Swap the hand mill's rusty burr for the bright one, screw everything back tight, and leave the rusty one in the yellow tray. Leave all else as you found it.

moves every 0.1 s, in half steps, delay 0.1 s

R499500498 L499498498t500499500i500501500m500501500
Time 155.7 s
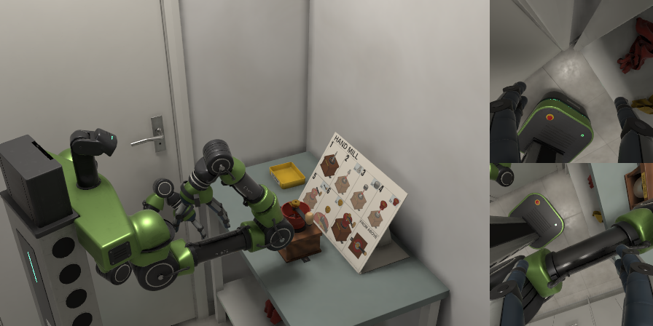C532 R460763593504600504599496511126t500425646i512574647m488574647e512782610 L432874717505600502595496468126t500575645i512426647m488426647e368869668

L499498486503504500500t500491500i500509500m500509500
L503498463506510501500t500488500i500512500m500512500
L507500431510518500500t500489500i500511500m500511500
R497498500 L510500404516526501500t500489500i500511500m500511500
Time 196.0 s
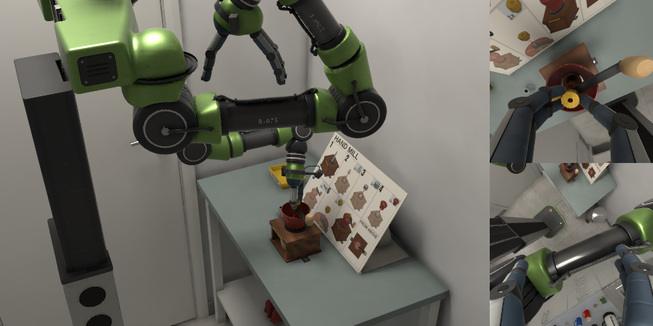C532 R496615521505600503598496482126t500425646i512574647m488574647e549634521 L531780641501600506493506400018t500519645i512483646m488485647e450715624

L500496500499356498500t500487495i500511496m500513495
L500496500499354498500t500486495i500512496m500514495
L500496500499354498500t500483493i500513495m500515494
L498496501500354497500t500481492i500515494m500517493
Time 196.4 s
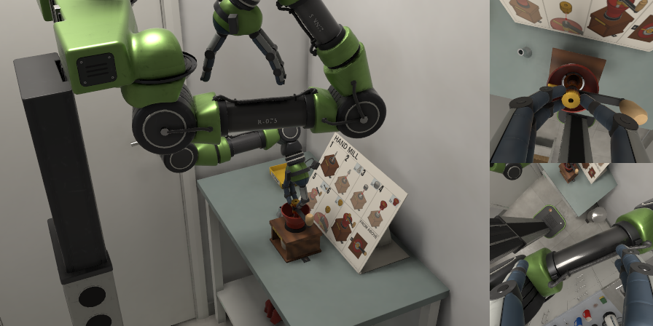C532 R496615521505600503598496482126t500425646i512574647m488574647e549634521 L531780641496600505566507425018t500520645i512484646m488485647e440719620

L498496501500354497500t500480492
L500496503499362496500i500515494
L500496503501398494500
hold
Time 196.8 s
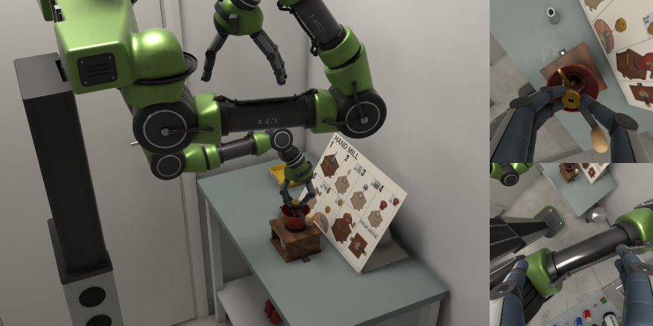C532 R496615521505600503598496482126t500425646i512574647m488574647e549634521 L532780641494600500600506494018t500519645i512484646m488485647e434721616

Lt500486495i500511496m500513495
Li500510496
L498496501500498500500i500511496
Lt500483493i500513495m500515494
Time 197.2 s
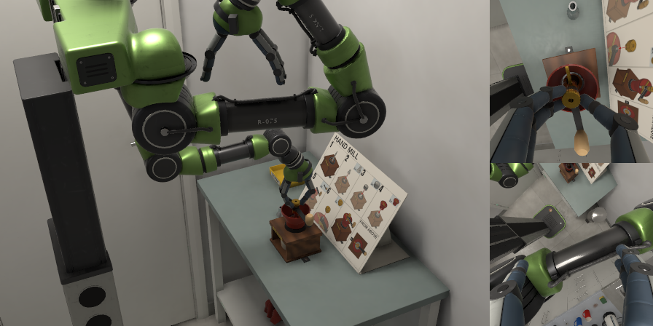C532 R496615521505600503598496482126t500425646i512574647m488574647e549634521 L532780641495600500599505511018t500520645i512484646m488485647e433721615

Lt500481492i500515494m500517493
Lt500480491
Lt500490496i500508497m500509496
L498496501500502500500t500501500i500500501m500500501
L498496501500526500500t500502500i500499500m500499500
L497498500500568500500t500503500i500497500m500498500
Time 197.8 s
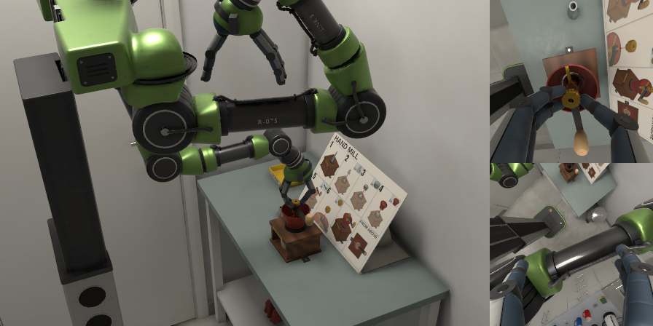C532 R496615521505600503598496482126t500425646i512574647m488574647e549634521 L532780641495600500599505510021t500521645i512482647m488484648e434721616

L497500500500608500500t500503500i500497499m500497499
L496500498500632500500t500503500i500497499m500496499
L498498497500642500500
L498498497499646498500t500500501i500497500m500495500
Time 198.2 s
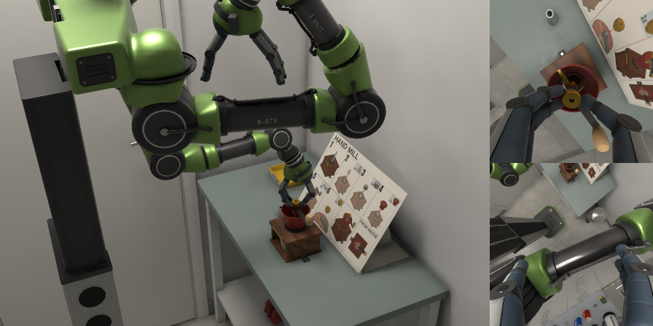C532 R496615521505600503598496482126t500425646i512574647m488574647e549635521 L531780641495600504585506447028t500525645i512479646m488480647e438720618

L499498498499646498500
L498498497497646500500
L496496498498646501500t500495500i500504501m500505500
L496496498498646501500t500494500i500504501
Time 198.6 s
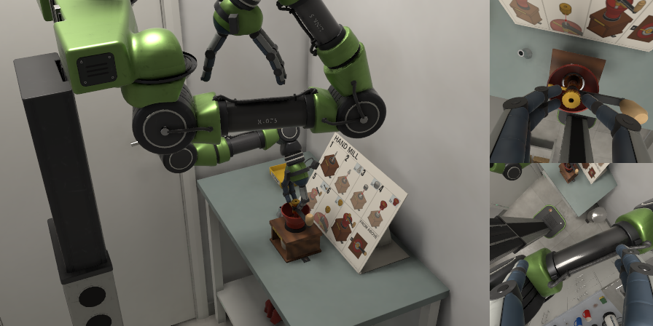C532 R496615521505600503598496482126t500425646i512574647m488574647e549634521 L531780641500600506520506402028t500523646i512478646m488477647e447716623

L496496498498622501500t500494500i500504500
L496498498498578501500t500499500i500506500m500505500
L497498500500512503500i500506500m500501500
L497500500500446503500t500497499i500501499m500502499
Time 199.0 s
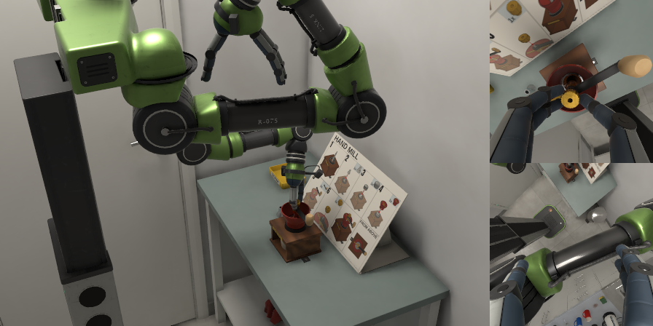C532 R496615521505600503598496482126t500425646i512574647m488574647e549634521 L531780641503600505470506405021t500520646i512482647m488482647e454713625

L497498500498396501500t500488496i500506497m500507497
L497498500500370500500t500481492i500511495m500513495
L498498501499358498500t500477490i500515494m500517494
L498498501499354498500i500515494
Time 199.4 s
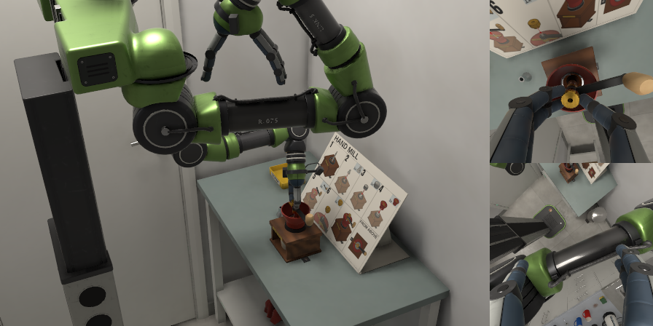C532 R496615521505600503598496482126t500425646i512574647m488574647e549634521 L532780641498600506530506405018t500518645i512483646m488483646e447716623

L498496501499352498500m500516494
L498496501499352498500i500515494
L497498502500352497500
L497498502500352497500
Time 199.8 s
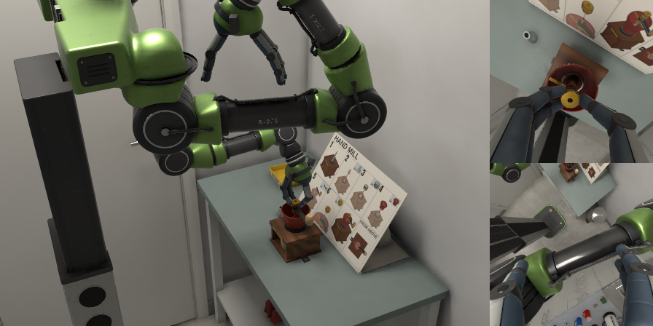C532 R496615521505600503598496482126t500425646i512574647m488574647e549634521 L532780641494600503585507448017t500518645i512483646m488483646e437720618

L497496502501378494500t500489496i500508497m500508497
L497496502501422494500t500499500i500499500m500500501
L496498501502486496500t500501500i500498500m500498500
L497498500502552499500t500502500i500497500m500497500
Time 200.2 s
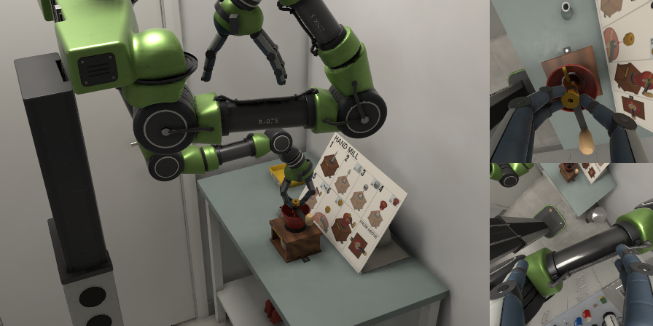C532 R496615521505600503598496482126t500425646i512574647m488574647e549634521 L532780641495600499600505506021t500520646i512482646m488482647e434721616

L496500498503602500500t500503499i500496500m500496499
L499498498500630500500t500502499i500496500m500496500
L498498497500642500500
L499496498499646498500t500501500
